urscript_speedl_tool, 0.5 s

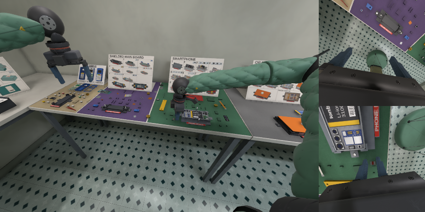R 109 455 478, 0 100 0, -3 0 -100, 24. L -385 209 463, 0 100 0, 98 0 17, 110. Base. Camera 487, 0 62 79, 100 0 0

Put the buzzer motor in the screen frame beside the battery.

speedl(in_tool([-0.004, 0.012, 0.002, 0.00, 0.00, 0.82]), a=5) # right
rq_move(198) # right
speedl(in_tool([0.000, 0.000, 0.000, 0.00, 0.00, 0.00]), a=5) # left
rq_move(0) # left
set_base([0.000, 0.000, 0.000])
